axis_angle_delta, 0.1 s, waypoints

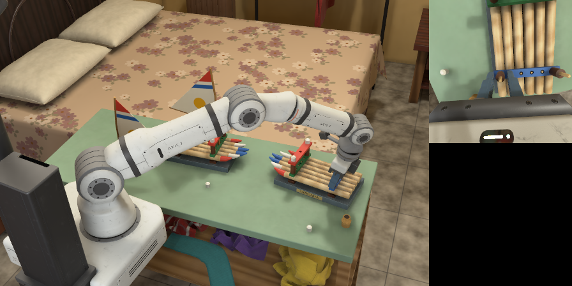R 575 -463 81, 1 24 -97, 100 -7 0, 26. Camera -648 -779 1154, 69 42 -59, 48 -87 -6

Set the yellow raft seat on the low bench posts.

position: 0.0 -0.1 2.1
